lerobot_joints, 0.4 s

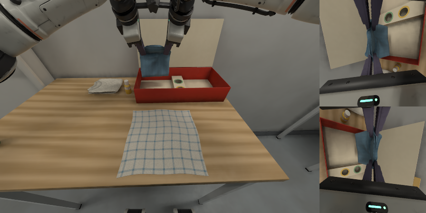R joints 120 12 -104 64 -86 64 -34, 687 -31 1024, 64 16 -75, 77 -9 64, 7. L joints 107 18 -80 69 72 -80 -34, 684 77 1023, 65 -10 -76, -76 -12 -63, 6. Torso joints 195. Base. Head 0 43. Camera 153 0 1170, 73 0 -68, 0 -100 0
{"right_j1.pos": 120.3, "right_j2.pos": 12.0, "right_j3.pos": -103.8, "right_j4.pos": 63.7, "right_j5.pos": -86.1, "right_j6.pos": 64.3, "right_j7.pos": -33.8, "right_grip.pos": 5, "left_j1.pos": 107.2, "left_j2.pos": 18.1, "left_j3.pos": -79.8, "left_j4.pos": 68.6, "left_j5.pos": 72.4, "left_j6.pos": -79.9, "left_j7.pos": -33.7, "left_grip.pos": 5, "t1.pos": 195.3, "forward.pos": 0.0, "left.pos": 0.0, "turn_left.pos": 0.0, "pan.pos": 0.0, "tilt.pos": 42.9}

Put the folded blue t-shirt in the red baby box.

{"right_j1.pos": 116.4, "right_j2.pos": 9.5, "right_j3.pos": -104.7, "right_j4.pos": 58.0, "right_j5.pos": -87.9, "right_j6.pos": 61.1, "right_j7.pos": -35.7, "right_grip.pos": 4, "left_j1.pos": 104.3, "left_j2.pos": 16.5, "left_j3.pos": -80.9, "left_j4.pos": 64.8, "left_j5.pos": 69.3, "left_j6.pos": -75.4, "left_j7.pos": -35.2, "left_grip.pos": 4, "t1.pos": 195.3, "forward.pos": -0.1, "left.pos": 0.0, "turn_left.pos": 0.0, "pan.pos": 0.0, "tilt.pos": 42.9}
